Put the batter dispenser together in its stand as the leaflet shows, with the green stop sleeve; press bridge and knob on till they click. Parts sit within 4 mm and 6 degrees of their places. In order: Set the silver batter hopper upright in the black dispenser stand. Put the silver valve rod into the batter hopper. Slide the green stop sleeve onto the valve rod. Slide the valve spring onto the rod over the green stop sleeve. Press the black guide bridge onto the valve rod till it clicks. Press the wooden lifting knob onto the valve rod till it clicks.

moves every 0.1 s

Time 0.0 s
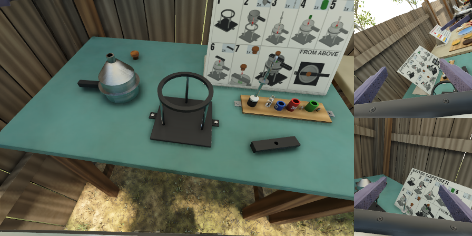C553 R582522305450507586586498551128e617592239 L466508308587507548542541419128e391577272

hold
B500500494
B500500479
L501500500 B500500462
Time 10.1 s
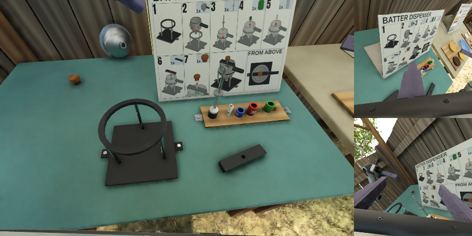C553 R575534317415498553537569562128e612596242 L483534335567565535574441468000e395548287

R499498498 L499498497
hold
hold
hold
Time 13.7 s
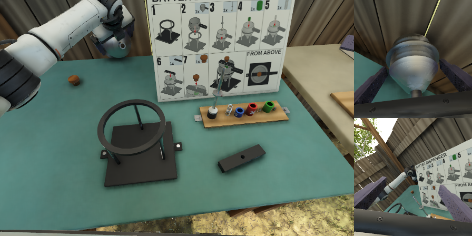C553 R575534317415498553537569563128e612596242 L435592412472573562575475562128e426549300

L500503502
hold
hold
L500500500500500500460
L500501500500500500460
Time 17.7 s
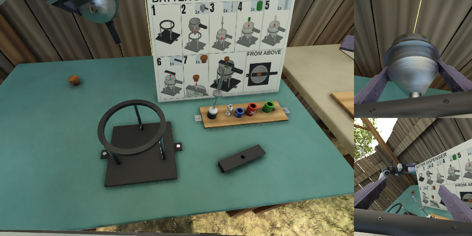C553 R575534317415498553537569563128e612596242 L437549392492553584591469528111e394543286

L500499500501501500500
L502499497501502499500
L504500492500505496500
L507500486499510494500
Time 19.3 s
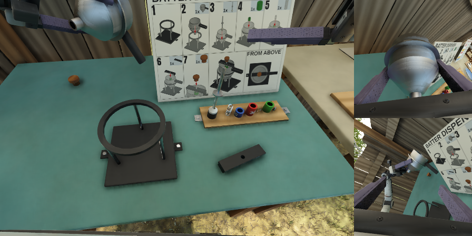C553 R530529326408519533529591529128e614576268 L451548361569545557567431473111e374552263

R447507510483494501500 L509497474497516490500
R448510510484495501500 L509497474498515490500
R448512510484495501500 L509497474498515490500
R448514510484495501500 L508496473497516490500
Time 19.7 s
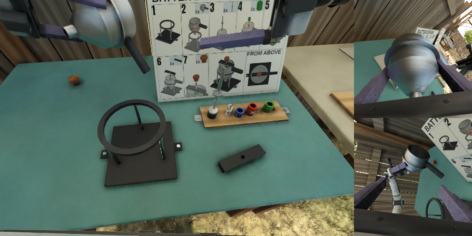C553 R504533331405526517527596504128e602572282 L456547348588533534546420461111e374556261

R448515510484495501500 L508497474497516490500
R454513508486495501500 L508497474498515490500
R463510506489496501500e469501514 L507496473498515490500
R476507504493498501500 L507496473497515490500
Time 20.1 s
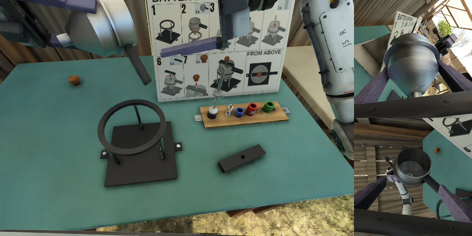C553 R484539334404527504526595486128e587571290 L459546337597520511523413456111e376561262

R490503502497499500500 L507496474497516490500
R498500501499500500500 L506497477498514491500
R500500500 L504497481499511493500
L502498487499507495500
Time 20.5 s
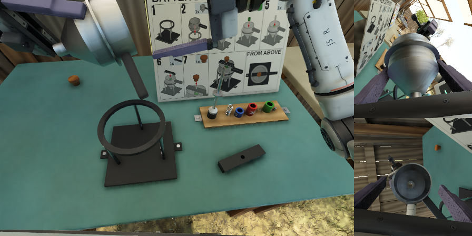C553 R481540335404527503526595483128e585571291 L462545328599508492504410456111e379566265

hold
hold
hold
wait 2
L501500500
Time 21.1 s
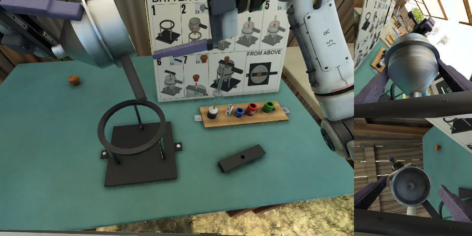C553 R481540335404527503526595483128e585571291 L462544325599505488499410456111e380566265

hold
hold
hold
R487502495
R473504491501500500500
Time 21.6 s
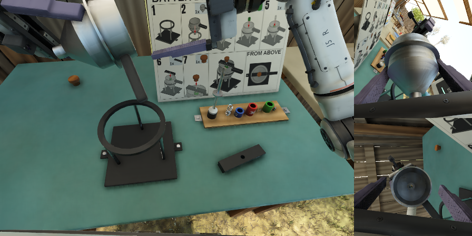C553 R479540334404527503526595483128e584571291 L462544325599505488499410456111e379567265

R469505490
R473505490
R482504492
R490502496
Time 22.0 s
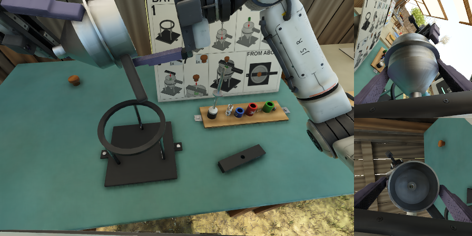C553 R468542330404527503526595484128e579572292 L462544325599505488499410456111e380567265

R496501499
hold
R500500500
R500500499500499500460
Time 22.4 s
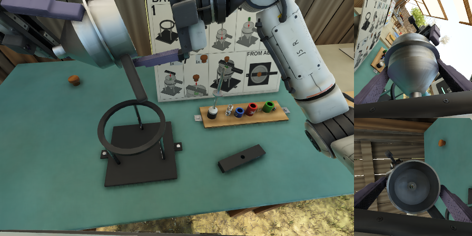C553 R467542329404527503526595484128e578572292 L462544325599505488499410456111e380567265

R500500499500499500460
R500500500500500500460
R500500500500500500460
R500499500500500500490
R500499500500500500490
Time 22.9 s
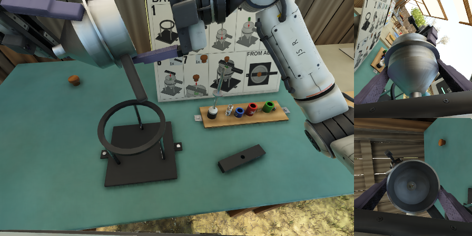C553 R467543329404527502526595484112e578572292 L462544326599505488499410456111e380567265

R500500500500500500490
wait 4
L500500500499500500517
hold
hold
R500499500
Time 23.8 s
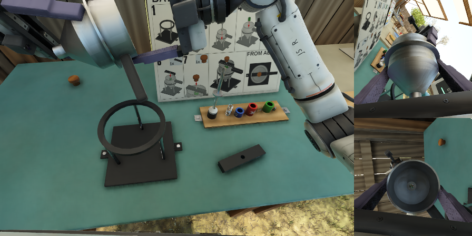C553 R467543329404527502527595484112e578572292 L462544326599505488499410456112e380567265

hold
hold
R500498498501500499500 L492502496
R501498495504498497500 L478505491
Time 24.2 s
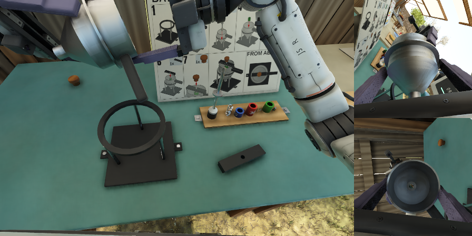C553 R467543329404528503528595485112e578571293 L461545325599505488499410457128e379566264

R501498490507495493500 L467508490501499502500
R502497487509493490500 L463512493501497506500
R502496486511493489500 L468514500500495510500
R503497486511493489500 L479514509500492514500
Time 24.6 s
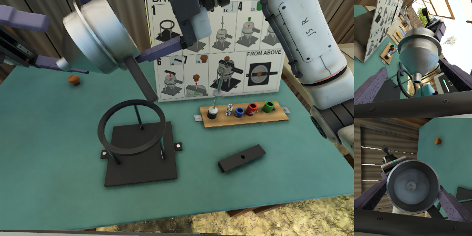C553 R468542324409541499541591502112e578564296 L446550322599513493509410456128e373563256

R504498486510492488500 L487514514501491516500
R504499485511492488500 L488514515501490516500
R503499486511493489500 L487513516501490516500
R504499486511493489500 L487513516501490516500
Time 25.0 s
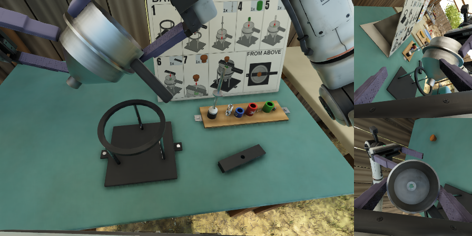C553 R469541318418558498556580522112e576553299 L440556329593537507536416459128e371557254

R504500486511492488500 L488513516501490516500
R504501486511492488500 L487513516501490517500
R504501486511492488500 L486513516501490517500
R504501487511493488500 L486513515501490516500
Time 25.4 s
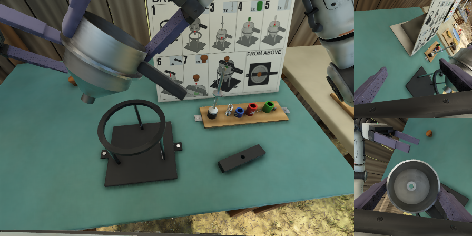C553 R471542312429570499564565540112e573543300 L435561335581556519559427465128e370553254

R504501487511493488500 L486512515501490516500
R504501486511492488500 L485512515501490516500
R505501486510492488500 L485512515501490516500
R505501487511492488500 L485512515500490516500
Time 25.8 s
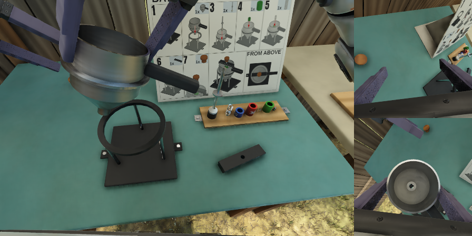C553 R473543306445583506569541559112e569533301 L428567342558575532582447476128e370550256

R504500487511493488500 L485511515500490516500
R504500487511493488500e491475497 L485511515501490516500
R504501487511492488500e494472495 L484511514501490517500
R505501488511492488500e497467492 L484510514501490517500
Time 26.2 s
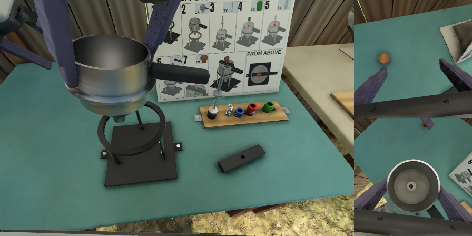C553 R475543301458589515568520571112e565522299 L421571348535585538593466488128e373548262

R504509489509493490500e498475493 L484510514501490516500
R503522492507495493500 L484510513501490516500
R502528496504497496500 L485508512501491515500
R501525498 L489506510501493512500
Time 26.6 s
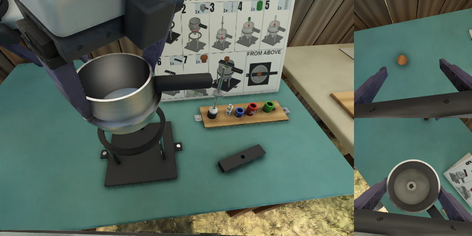C553 R476552296469592524562500579112e565518298 L413576355504591542600493504128e376547268

R501516499 L493504506500496507500
L497502503500498503500
R500500500
hold
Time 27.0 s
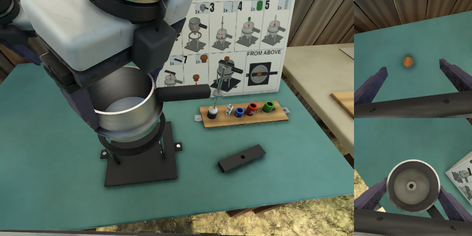C553 R477556296469592524562501579112e565520299 L412577356496591542600500509128e378547270

L500500499
R500503501
R499512502501500499500
R500518502
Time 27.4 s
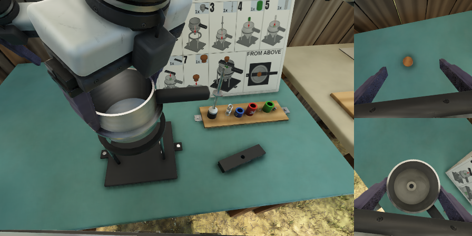C553 R476559297469592524562500579112e565521299 L412577356496591542600500508128e378547270

R500520500
R500520500
R500518500
R500513499
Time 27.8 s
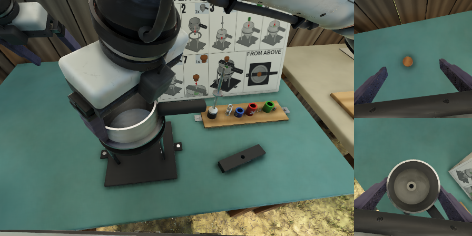C553 R476567297469592525562499579112e566526300 L412577356497591542600500508128e378547270

R500508499
hold
R501500500
hold
